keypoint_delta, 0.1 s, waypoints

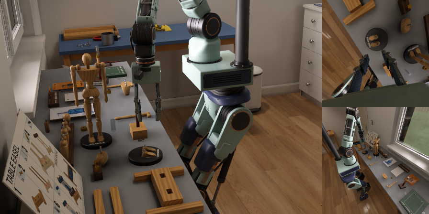R -71 576 1370, -1 100 -2, -100 -1 0, 48. Base. Camera 723, -2 37 93, 100 5 0

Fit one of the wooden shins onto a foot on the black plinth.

R488466578489499502514500503 B500500500
